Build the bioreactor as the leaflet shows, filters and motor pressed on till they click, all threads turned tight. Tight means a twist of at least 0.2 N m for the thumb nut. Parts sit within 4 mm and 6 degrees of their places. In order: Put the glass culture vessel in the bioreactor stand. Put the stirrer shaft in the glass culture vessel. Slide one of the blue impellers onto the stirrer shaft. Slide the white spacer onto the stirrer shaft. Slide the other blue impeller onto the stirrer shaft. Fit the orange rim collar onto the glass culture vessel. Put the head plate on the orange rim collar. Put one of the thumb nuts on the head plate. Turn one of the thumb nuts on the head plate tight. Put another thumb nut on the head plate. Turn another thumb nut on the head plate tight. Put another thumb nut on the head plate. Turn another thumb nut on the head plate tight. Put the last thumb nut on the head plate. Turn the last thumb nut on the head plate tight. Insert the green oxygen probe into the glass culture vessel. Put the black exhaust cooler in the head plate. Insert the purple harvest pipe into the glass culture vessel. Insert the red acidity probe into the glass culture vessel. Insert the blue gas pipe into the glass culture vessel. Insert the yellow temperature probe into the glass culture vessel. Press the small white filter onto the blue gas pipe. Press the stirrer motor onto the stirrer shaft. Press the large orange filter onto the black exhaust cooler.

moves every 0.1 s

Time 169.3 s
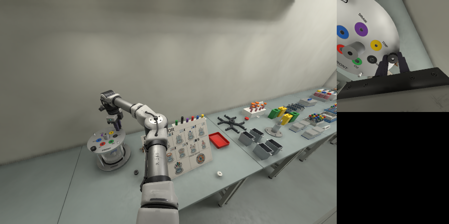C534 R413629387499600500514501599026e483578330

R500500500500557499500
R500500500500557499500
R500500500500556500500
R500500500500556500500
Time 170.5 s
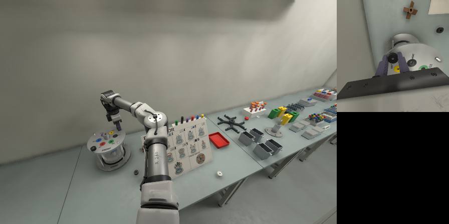C534 R413630387499600500547500412026e483575330

R500500500499557499500
R500500500500554499510
R500500500500541500509
R500500500499524500500
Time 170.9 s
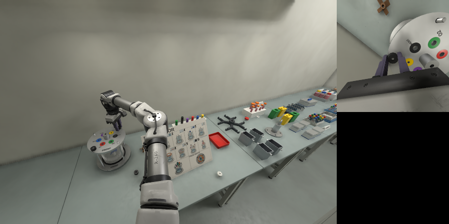C534 R413630387499600500475500403026e483574330

R500500500499504500500
R500500500500487500500
R500501499500467500500
R500500500500452500500
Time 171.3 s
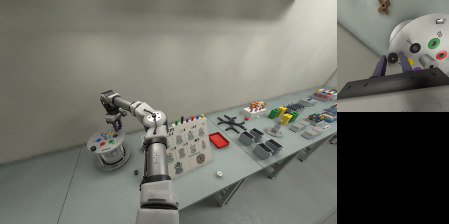C534 R413630387499600499491499400035e483575330

R500500500500446501500
R500500500500444501500
R501500500500444500500
R500500500500444500500
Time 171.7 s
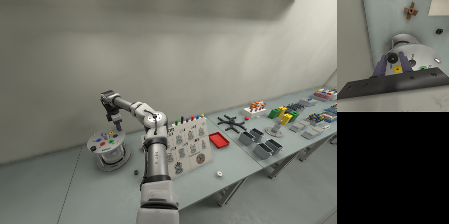C534 R413630387499600499566500425035e483575330

R500500500500444501500
R500500500500444501500
R500500500500444500500
R500500500500444500500
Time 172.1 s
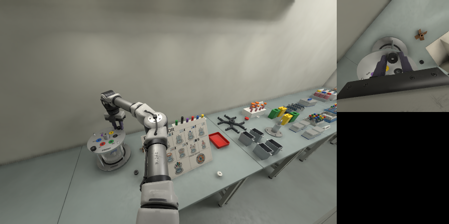C534 R413630387499600499600501499035e482576330

R500500500500444501500
R500500500500445501500
R500500500500445501500
R499500500500444501500
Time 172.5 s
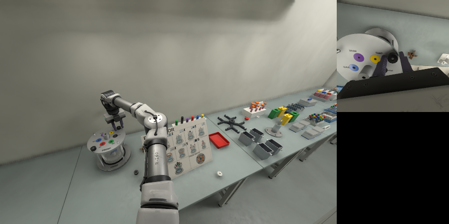C534 R413630387499600499569501572035e483577330

R500500500500444501500
R500500500500444500500
R500500500501444500500
R500500500500444501500
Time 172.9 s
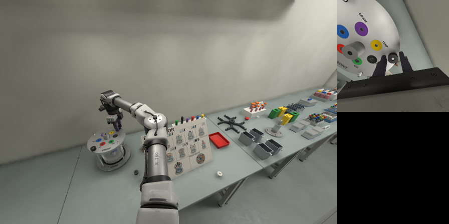C534 R413630387499600500493500600035e483577330

R500500500500444501500
R500500500500444500500e499504500
R500500500500444500500
R500500500500447500486
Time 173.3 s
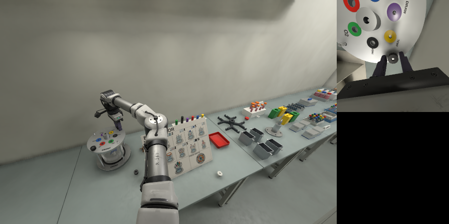C534 R413629387499600499421500562035e483578330

R500500500500460500500
R500500500500475500500
R500500500500488500500
R500500500500496500500
